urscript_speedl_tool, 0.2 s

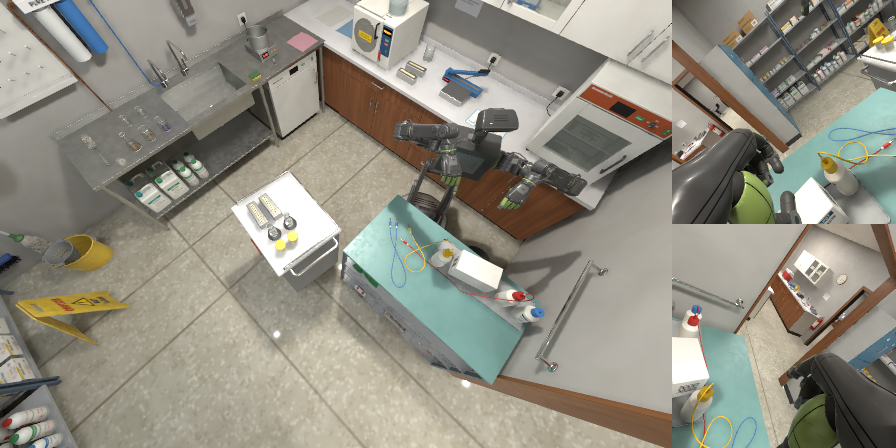R 501 955 615, 4 97 -25, 16 -25 -95, 71, tips 15 -12 123, 15 104 124, 7 43 74, -10 40 66, -21 39 60. L 787 1071 570, -17 97 -19, 68 25 69, 12, tips 18 -28 107, 17 -66 108, 6 -44 74, -10 -40 66, -22 -39 60. Base. Camera 1513, 0 91 40, 100 -1 0

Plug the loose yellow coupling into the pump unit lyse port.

speedl(in_tool([0.003, 0.001, 0.000, 0.00, 0.00, 0.00]), a=5) # right
rq_move(66) # right
set_thumb([0.000, 0.000, 0.000]) # right
set_index([0.000, 0.000, 0.000]) # right
set_middle([0.000, 0.000, 0.000]) # right
set_ring([0.000, 0.000, 0.000]) # right
set_little([0.000, 0.000, 0.000]) # right
speedl(in_tool([-0.002, 0.001, 0.000, 0.00, 0.00, 0.00]), a=5) # left
rq_move(223) # left
set_thumb([0.000, 0.000, 0.000]) # left
set_index([0.000, 0.000, 0.000]) # left
set_middle([0.000, 0.000, 0.000]) # left
set_ring([0.000, 0.000, 0.000]) # left
set_little([0.000, 0.000, 0.000]) # left
set_base([0.059, 0.046, -0.15])
